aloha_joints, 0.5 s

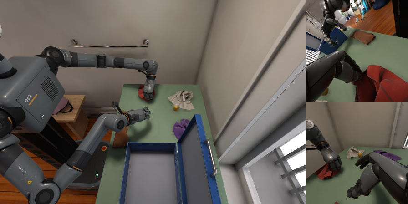R joints 36 39 -53 114 36 -45 78, 540 79 124, -13 70 -71, 98 18 0, 77, tips 17 0 124, 28 93 125, 6 94 125, -17 93 121. L joints 37 48 -26 78 93 -90 -78, 577 270 42, 1 0 -100, 16 99 1, 0, tips 16 -38 125, 24 -53 125, 6 -52 126, -13 -47 121. Torso joints 616. Base. Camera 666 -450 825, -5 65 -76, 100 5 -2
[0.648, 0.836, -0.449, 1.363, 1.621, -1.575, -1.367, 0.00, 0.016, -0.038, 0.125, 0.024, -0.053, 0.125, 0.006, -0.052, 0.126, -0.013, -0.047, 0.121, 0.622, 0.677, -0.928, 1.991, 0.634, -0.779, 1.366, 0.80, 0.017, 0.000, 0.124, 0.028, 0.093, 0.125, 0.006, 0.094, 0.125, -0.017, 0.093, 0.121, 0.616, 0.000, 0.000, 0.000]

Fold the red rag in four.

[0.639, 0.904, -0.379, 1.481, 1.653, -1.589, -1.208, 0.00, 0.018, -0.060, 0.117, 0.023, -0.043, 0.121, 0.006, -0.044, 0.123, -0.013, -0.047, 0.121, 0.622, 0.677, -0.928, 1.992, 0.633, -0.779, 1.367, 0.80, 0.017, 0.000, 0.124, 0.027, 0.093, 0.125, 0.006, 0.094, 0.125, -0.017, 0.093, 0.121, 0.616, 0.000, 0.000, 0.000]
